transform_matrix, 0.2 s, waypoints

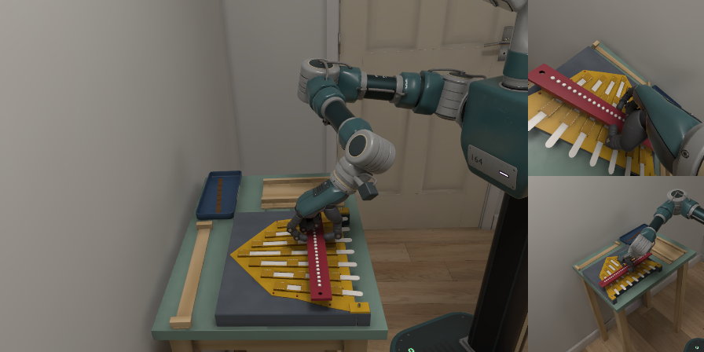R 523 -5 919, 2 2 -100, 92 -38 1, 20, tips 17 22 107, 17 69 109, 6 45 63, -10 43 56, -21 42 51. Base. Camera 813 617 1472, -25 -83 -49, -94 33 -7
matrix: 0.382 0.924 0.019 0.523 0.924 -0.383 0.023 -0.005 0.029 0.009 -1.000 0.919; gripper: 0.020; thumb: 0.017 0.022 0.107; index: 0.017 0.069 0.109; middle: 0.006 0.045 0.063; ring: -0.010 0.043 0.056; little: -0.021 0.042 0.051
base: 0.000 0.000 0.000

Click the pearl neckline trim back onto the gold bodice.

matrix: 0.391 0.920 0.011 0.475 0.920 -0.391 0.031 0.013 0.032 -0.002 -0.999 0.918; gripper: 0.004; thumb: 0.017 0.032 0.103; index: 0.019 0.058 0.104
